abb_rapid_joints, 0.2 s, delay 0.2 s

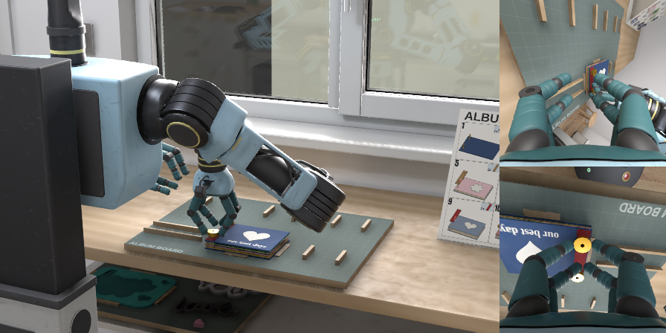R joints 33 42 -54 131 -131 106 151, 345 -132 857, 8 1 -100, -14 99 0, 23, tips 18 -19 131, 19 20 131, -19 9 127, -19 -9 127. L joints 43 47 -58 112 -88 54 -45, 427 13 916, 3 -78 -62, -3 -62 78, 31, tips 19 23 131, 19 -24 131, -19 -24 131, -19 24 131. Torso joints 687. Base. Camera -1130 -885 1513, 87 40 -30, 41 -91 -1
T_ROB_R: MoveAbsJ [32.5,42.1,-53.9,131.3,-130.7,105.7,150.5], vmax, fine, tool0;
T_ROB_R: g_MoveTo 22.9;
T_ROB_R: Set_thumb [18.3,-19.3,130.9];
T_ROB_R: Set_index [18.6,19.8,130.8];
T_ROB_R: Set_middle [-18.6,8.9,127.3];
T_ROB_R: Set_ring [-18.6,-8.7,127.3];
T_ROB_L: MoveAbsJ [43.3,46.6,-58.0,111.8,-88.2,53.9,-45.3], vmax, fine, tool0;
T_ROB_L: g_MoveTo 31.1;
T_ROB_L: Set_thumb [18.6,23.4,131.2];
T_ROB_L: Set_index [18.6,-23.9,131.4];
T_ROB_L: Set_middle [-18.6,-23.7,131.0];
T_ROB_L: Set_ring [-18.6,24.0,131.1];
Set_torso [686.7];
Set_base [0.0,0.0,0.0];

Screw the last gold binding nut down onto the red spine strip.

T_ROB_R: MoveAbsJ [40.5,45.6,-61.7,131.3,-122.4,98.2,95.8], vmax, fine, tool0;
T_ROB_R: g_MoveTo 31.2;
T_ROB_R: Set_thumb [18.2,-24.0,130.9];
T_ROB_R: Set_index [18.6,23.3,130.8];
T_ROB_R: Set_middle [-18.6,22.2,130.6];
T_ROB_R: Set_ring [-18.6,-22.9,130.7];
T_ROB_L: MoveAbsJ [43.3,46.6,-58.0,111.9,-88.2,53.9,-45.3], vmax, fine, tool0;
T_ROB_L: g_MoveTo 31.3;
T_ROB_L: Set_thumb [18.6,24.0,131.5];
T_ROB_L: Set_index [18.6,-24.3,131.7];
T_ROB_L: Set_middle [-18.6,-24.4,131.3];
T_ROB_L: Set_ring [-18.6,24.2,131.4];
Set_base [0.1,-0.1,0.0];
